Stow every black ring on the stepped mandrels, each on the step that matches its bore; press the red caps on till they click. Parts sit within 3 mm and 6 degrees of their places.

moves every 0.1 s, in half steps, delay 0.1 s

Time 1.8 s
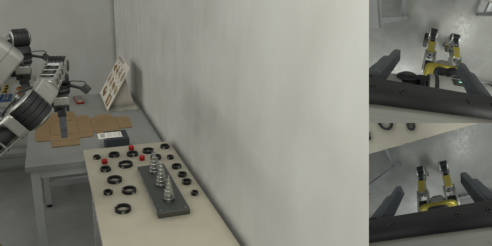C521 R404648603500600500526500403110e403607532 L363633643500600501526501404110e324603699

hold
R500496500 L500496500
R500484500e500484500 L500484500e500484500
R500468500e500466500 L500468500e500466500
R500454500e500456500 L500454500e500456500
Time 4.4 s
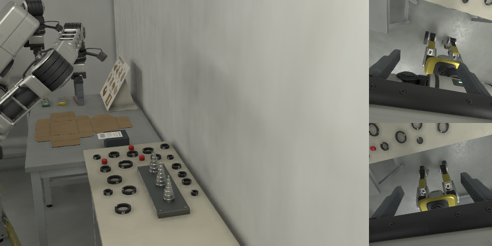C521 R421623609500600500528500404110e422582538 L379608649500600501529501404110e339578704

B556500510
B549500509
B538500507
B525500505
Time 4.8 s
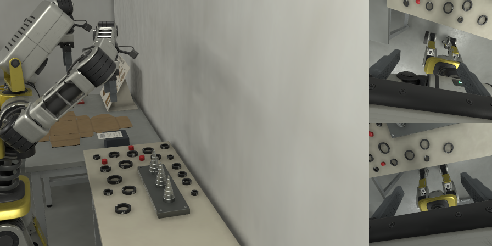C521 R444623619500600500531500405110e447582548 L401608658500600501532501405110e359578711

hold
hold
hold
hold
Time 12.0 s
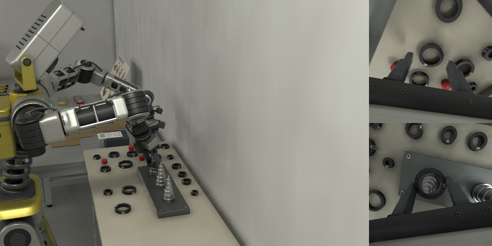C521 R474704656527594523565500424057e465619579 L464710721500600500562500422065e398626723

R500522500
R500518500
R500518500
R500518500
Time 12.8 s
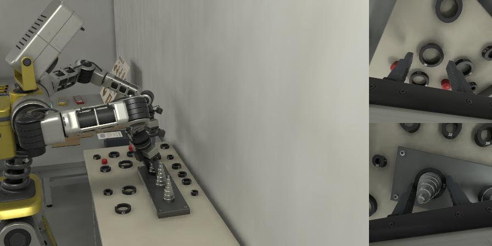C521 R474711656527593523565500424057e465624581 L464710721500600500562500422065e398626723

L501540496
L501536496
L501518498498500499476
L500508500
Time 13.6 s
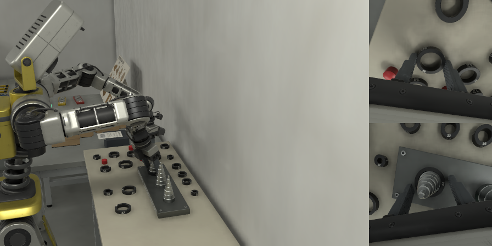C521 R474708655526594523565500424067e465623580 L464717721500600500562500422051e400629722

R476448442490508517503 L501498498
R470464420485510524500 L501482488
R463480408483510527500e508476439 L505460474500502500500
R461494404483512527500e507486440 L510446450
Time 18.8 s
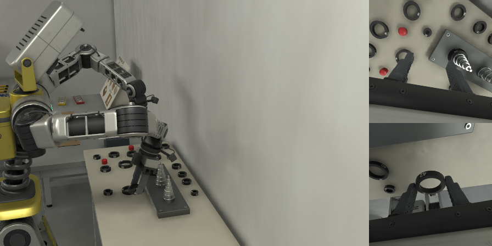C521 R464697596466593488535500406055e468618538 L463687679513599508553500415064e404607715

R581440515500510500500 L460544585508498486500e432534552
R584448515500510500500 L461550583510498487500e426552552
R582458514498510499500 L462552581510498487500e424558546
R564482510498506499500 L464556578508496489500e425558537
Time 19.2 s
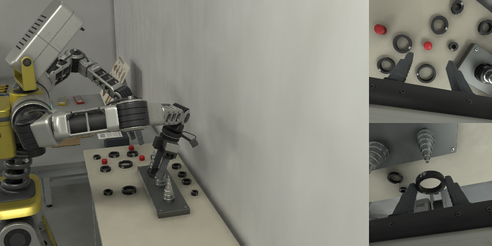C521 R482685599465593490528500404055e468614542 L454696697523596515554500416064e389615726

R542504507 L466556572507498490500e434550526
R520510503500502500500 L473550557506498492500
R507504500 L480540537505498494500
L490524517
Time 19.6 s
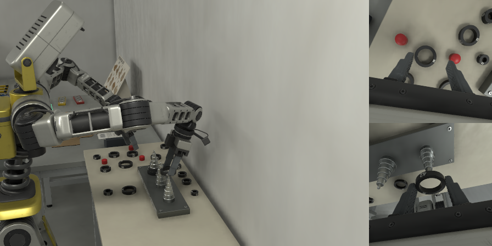C521 R490684601465593491525500403055e469616548 L448707711529594519555500417064e375625732

hold
hold
L500500500
R500502500
R500516500
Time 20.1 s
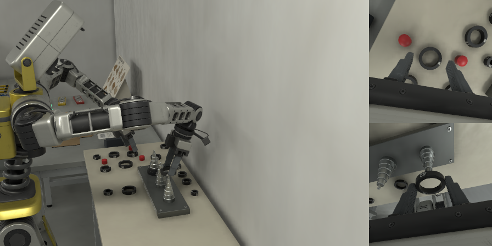C521 R490684601465593491525500403055e469616548 L447709712530593520556500417064e373626732

R502536501
R500554500
R500564500
R500568500
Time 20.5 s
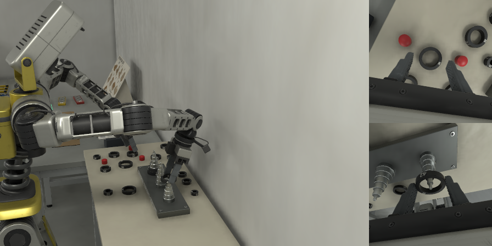C521 R490693601465593491525500403055e470620549 L447709712530593520556500417064e373626732

R499566502e504528515
R500552500
R500534500
R500522500
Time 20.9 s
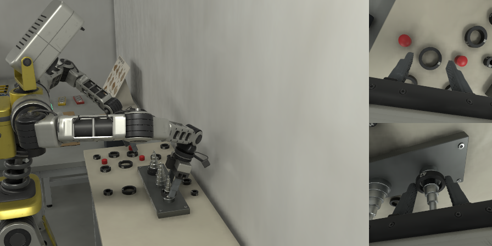C521 R490706601465593491525500403055e471626552 L447709712530593520556500417064e373626732

R500518500
R500518500
R500518500
hold
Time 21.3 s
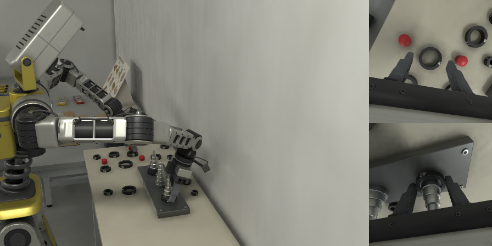C521 R490710601465593491525500403055e471629553 L447709712530593520556500417064e373626732

hold
R500500500
hold
R500502500500500500510 L500504500
L503522500
L503540500
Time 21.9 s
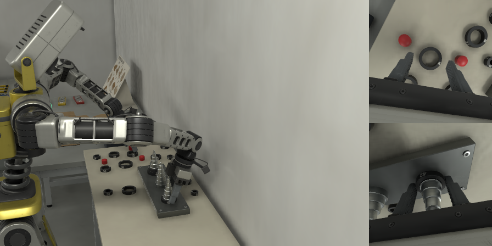C521 R490711601465593491525500403058e471630553 L447710712530593520556500417064e374626732

L503534500e507522500
Re501502498 L500518500500500500475e497520500
L499508502
R500494500
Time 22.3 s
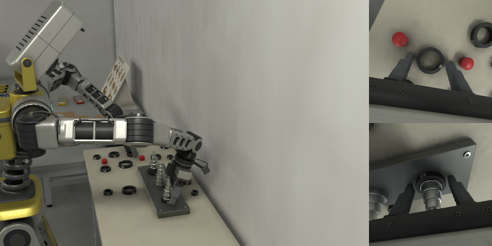C521 R490711601465593491525500403065e471630553 L447716712529593520556500417052e375630732

R498472499500500497500
R495446494501502496500
R481436481500504493500 L500502500
R467442468501506488503e487444433 L501496498
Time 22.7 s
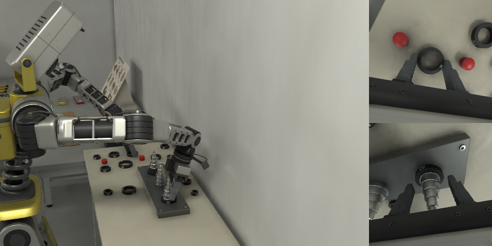C521 R490705600467594491525500403065e470626550 L447716712530593520556500417048e375630732

R451462451504508485500e477444413 L502470494500502500500
R438482439503510482500e470460406 L505440486500506500500
R430502433503510482500e465478407 L513422465500510500500
R427512434503510482500e458498402 L523420442500512500500
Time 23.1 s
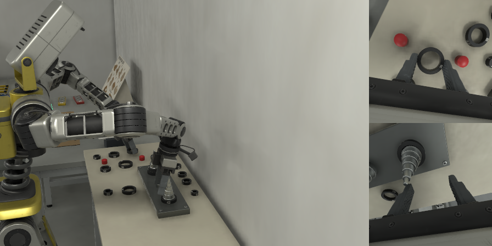C521 R480696591477597495519499402068e466615532 L448710711530593520554500416048e374628732

R429518435503510482500e454518404 L530430423500516500500
R430520433501510481500e449534407 L533440412500518500500
R430520436502508484500e442544410 L535452406500520500500
R434520438502508484500e436548418 L537462403500522500500
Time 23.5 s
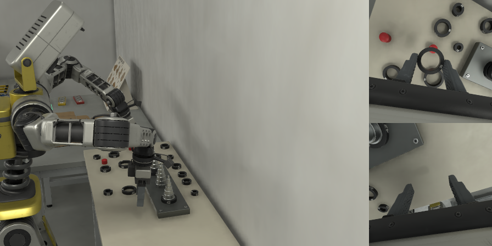C521 R465700576491600498511499401068e456618511 L454695696532593516545500410048e382622730

R447514448501506488500e440538436 L538468401498522499500
R460508463500504493500e453520453 L538472401498522499500
R477504481 L538476399500522500500
L539478397500524500500
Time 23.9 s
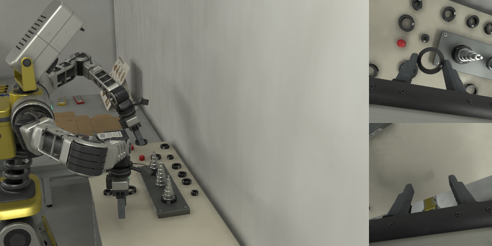C521 R453703565500600500507500400068e444626497 L462688675534593511530500404048e398617722

L539484397500524500500
L538486399498524499500
L537486396498524499500
L537488396498522499500
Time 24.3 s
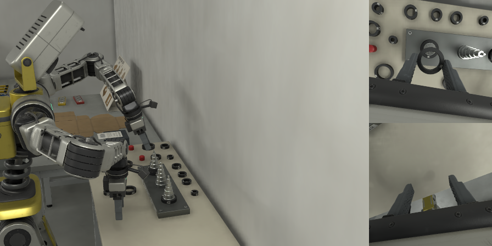C521 R452703564500600500506500400068e443626496 L470684653535593505512500401048e413615710

L537492396500522500500
L539494397500522500500
L539496397498520499500
L537498396498520499500
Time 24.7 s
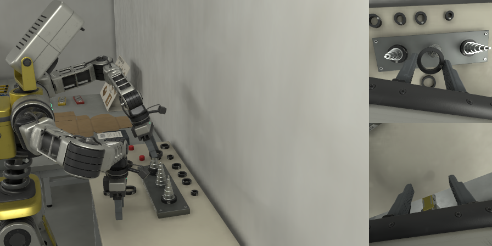C521 R452703564500600500506500400068e443626496 L479682630535594499496500400048e425616693

L536500397498518499500
L535504402500516497500
L530510420501512498500
L522512444500508500500
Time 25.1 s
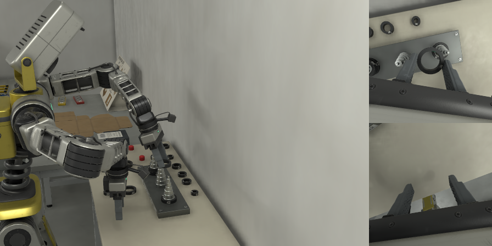C521 R453703564500600500506500400068e443626496 L487682608535594494483500402048e433619674

L513508472498504499500
hold
hold
hold
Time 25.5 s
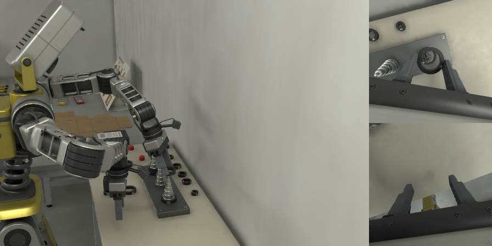C521 R453703564500600500506500400068e443626496 L490684601535593492479500402048e434622666

L499522502
L499548502
L500574500
L500582500
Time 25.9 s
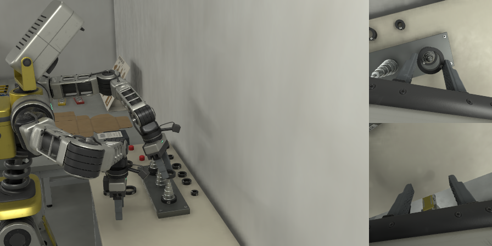C521 R452703564500600500506500400068e443626496 L490689601535593492479500402048e434624666

L497566500
L499540502
L500522500
L500516500
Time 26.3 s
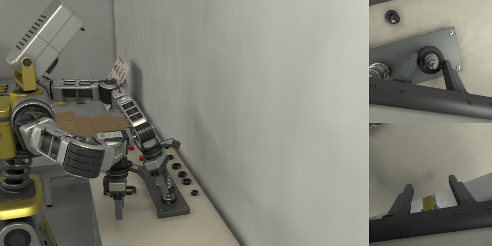C521 R453703564500600500506500400068e443626496 L490703601535593492479500402048e435632665

L500518500
L500520500
hold
hold
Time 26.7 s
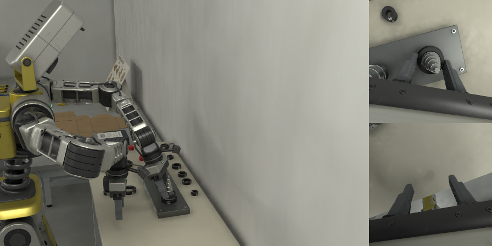C521 R453703564500600500506500400068e443626496 L490707601535593492479500402048e435634664

hold
L500500500500500500510
hold
hold
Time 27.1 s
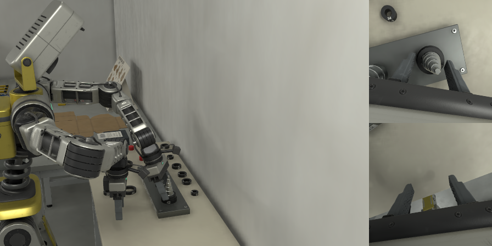C521 R452703564500600500506500400068e443626496 L490707601535593492479500402058e435634664

hold
L499484502500500500505
L499454502
L494428511500498500505
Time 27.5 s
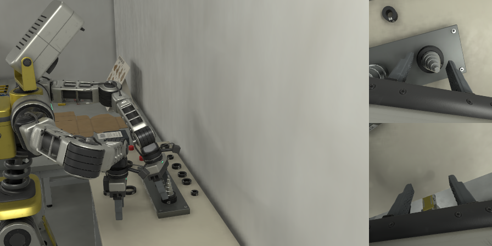C521 R453703564500600500506500400068e443626496 L490705601535593492479500402063e435634664

L484416528
L473422553500496500504
L461440573500494500500
L453462587502494501500
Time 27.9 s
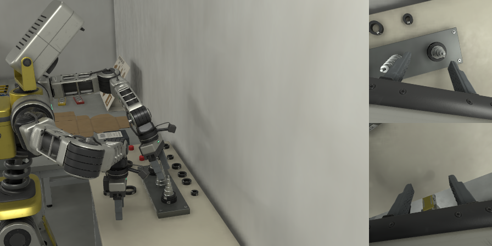C521 R453703564500600500506500400068e443626496 L485688609536593493481500402072e433623673

L449480592502494501500
L449492596500494503500
L449502596499494502500
L449508596500492500500e444490588
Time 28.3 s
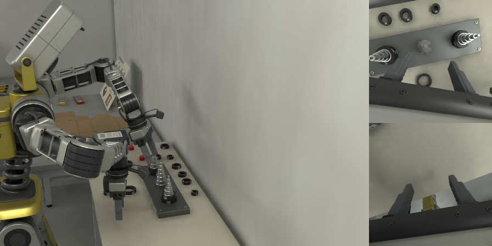C521 R452703564500600500506500400068e443626496 L474684628536593495485500401072e426617693

L447514595502492501500e440494580
L447518595502494501500e434504578
L448524593500494503500e428512576
L449528592499492502500e424512568
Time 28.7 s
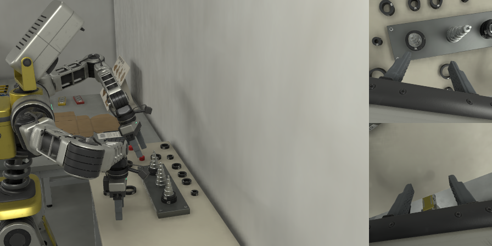C521 R453703564500600500506500400068e443626496 L463687649536593496490500400072e413617711

L449532592500492500500
L450536590502494501500
L452542589502494501500
L454548585500494500500
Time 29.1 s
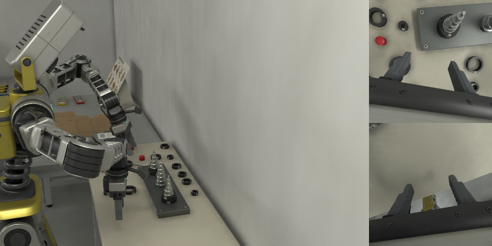C521 R452703564500600500506500400068e443626496 L452694668536593498495500400072e395620724

L456554579500494500500
L465556564
L476554542502496501500
L488542523
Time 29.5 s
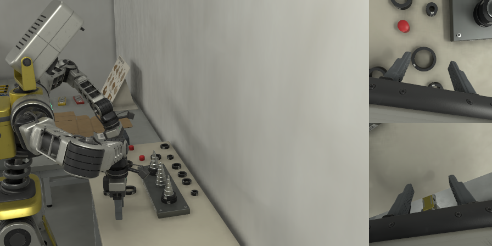C521 R452703564500600500506500400068e443626496 L443706683536593499498500400072e377627731

hold
L499504502
hold
hold
L501522498
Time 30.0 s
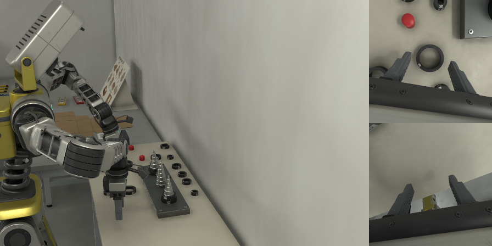C521 R452703564500600500506500400068e443626496 L442709685536593500500500400072e376629732

L503542500e521508495
L503536500e518506496
L503518500500500500476e510506497
L500508500
